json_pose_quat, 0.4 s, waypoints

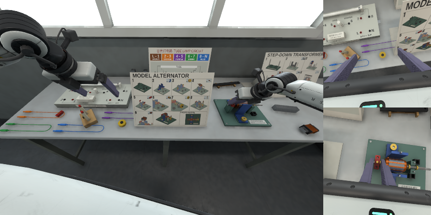R 668 -299 95, 47 10 -88, 19 -98 -1, 22. L 430 342 250, 41 7 -91, 18 -98 0, 128. Base. Head 12 48. Camera 147 17 548, 65 14 -75, 21 -98 0
{"right": {"position": [0.668, -0.299, 0.095], "rotation": [0.028, -0.964, -0.091, -0.246], "gripper": 0.022}, "left": {"position": [0.430, 0.342, 0.250], "rotation": [0.018, -0.973, -0.086, -0.212], "gripper": 0.128}, "base": [0.000, 0.000, 0.000], "head": [0.214, 0.844]}

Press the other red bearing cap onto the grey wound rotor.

{"right": {"position": [0.646, -0.304, 0.137], "rotation": [0.035, -0.965, -0.090, -0.245]}}
